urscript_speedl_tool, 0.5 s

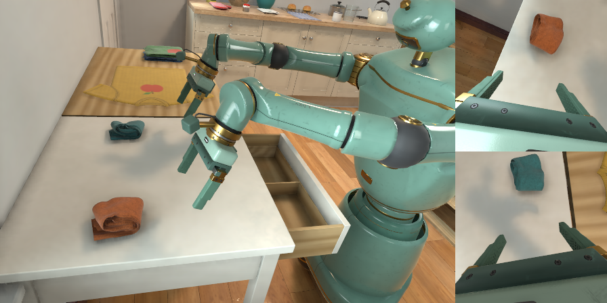R -88 404 863, -42 89 -14, -30 0 95, 110. L -28 405 490, -40 90 -17, -37 1 93, 110. Base. Camera 1280, 7 54 84, 99 -12 0

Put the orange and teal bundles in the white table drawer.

speedl(in_tool([0.000, 0.000, 0.000, 0.00, 0.00, 0.00]), a=5) # right
rq_move(1) # right
speedl(in_tool([0.000, 0.000, 0.000, 0.00, 0.00, 0.00]), a=5) # left
rq_move(0) # left
set_base([0.057, 0.000, 0.000])
